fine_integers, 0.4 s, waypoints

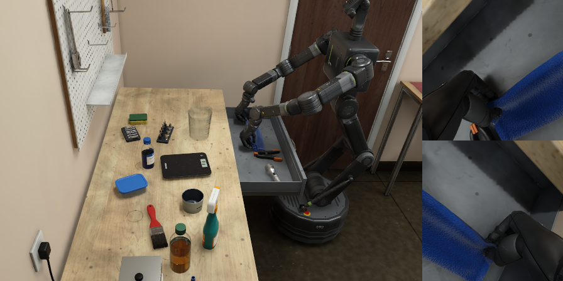R 506 -82 29, -42 0 -91, 91 6 -42, 4, tips 16 28 125, 22 48 125, 2 47 125, -12 47 122, -28 49 109. L 505 169 28, -42 0 -91, -91 6 42, 5, tips 15 -28 125, 22 -48 125, 2 -47 125, -13 -47 121, -28 -49 109. Base. Camera 884 1926 1242, -7 -83 -56, -100 5 5
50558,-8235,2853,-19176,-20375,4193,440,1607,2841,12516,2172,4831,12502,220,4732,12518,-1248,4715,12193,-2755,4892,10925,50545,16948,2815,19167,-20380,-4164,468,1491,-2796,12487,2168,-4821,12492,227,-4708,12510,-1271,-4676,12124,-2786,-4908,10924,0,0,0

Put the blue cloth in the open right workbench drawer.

51023,-8220,2361,-19081,-20282,4328,0,1857,6234,11172,1943,3198,11712,462,3916,12051,-1244,4762,12193,-2754,4918,10918,50903,16953,2285,19085,-20266,-4381,47,1827,-6090,11242,1875,-3256,11743,445,-3937,12108,-1267,-4752,12115,-2780,-4932,10922,17,1,0
